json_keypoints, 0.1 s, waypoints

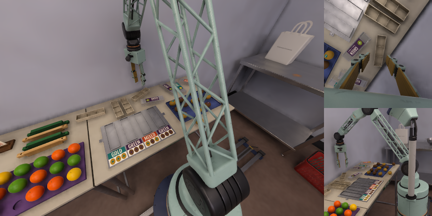R 805 -54 1015, 0 0 -100, 91 41 0, 68. Base. Head -30 46. Camera 49 170 1493, 60 -35 -72, -50 -87 0
{"arm": {"points": [804.9, -54.4, 1134.8, 765.2, -72.2, 1014.7, 845.0, -36.2, 1014.9]}, "base": [0.0, 0.0, 0.000], "head": [-0.522, 0.803]}

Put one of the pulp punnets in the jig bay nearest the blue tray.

{"arm": {"points": [808.6, -56.5, 1124.9, 768.3, -75.2, 1005.1, 847.8, -38.6, 1004.6]}, "head": [-0.516, 0.805]}
